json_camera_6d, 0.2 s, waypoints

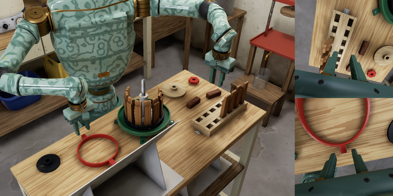R -262 127 1244, 1 79 61, -73 42 -54, 38. L 283 -67 1263, 0 79 62, -74 -42 53, 30. Base. Camera 921, -1 -79 -61
{"right": {"position": [-0.262, 0.127, 1.244], "rotation": [0.684, 0.443, -0.580, -0.730, 0.422, -0.538], "gripper": 0.038}, "left": {"position": [0.283, -0.067, 1.263], "rotation": [-0.674, 0.458, -0.580, -0.739, -0.416, 0.530], "gripper": 0.030}, "base": [0.000, 0.000, 0.000]}

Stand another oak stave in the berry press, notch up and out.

{"right": {"position": [-0.262, 0.127, 1.244], "rotation": [0.684, 0.443, -0.580, -0.730, 0.422, -0.538], "gripper": 0.038}, "left": {"position": [0.320, -0.042, 1.247], "rotation": [-0.715, 0.432, -0.550, -0.699, -0.431, 0.570], "gripper": 0.030}, "base": [0.000, 0.000, 0.000]}
